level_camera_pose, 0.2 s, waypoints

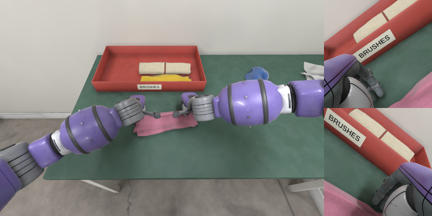R 102 526 368, 0 100 9, -7 -9 99, 23, tips 15 28 124, 21 66 125, 4 66 125, -13 66 122. L -89 526 355, -1 100 8, 7 8 -99, 23, tips 15 -28 124, 21 -66 125, 4 -66 125, -13 -66 122. Base. Head 0 54. Camera 549, 0 81 59, 100 0 0
R526631342500600509493491599023t500500500i500500500m500500500r500500500 L478632339499600508507508401023t500500500i500500500m500500500r500500500 B500500500 E500500

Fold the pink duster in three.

R525631344500600509493491599023 L478632341500600508507508401023t499500500 E499500
